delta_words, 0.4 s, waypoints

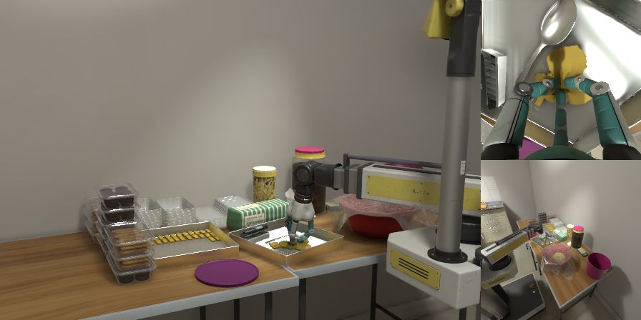R 180 591 1656, -13 97 19, 57 23 -79, 13, tips 0 -12 145, 13 8 145, -14 8 145. Camera 614, 0 19 98, 100 1 0

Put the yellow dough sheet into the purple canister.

R up 9 tipaway 6 tipleft 4 close 3t500500501i500500501m500499501
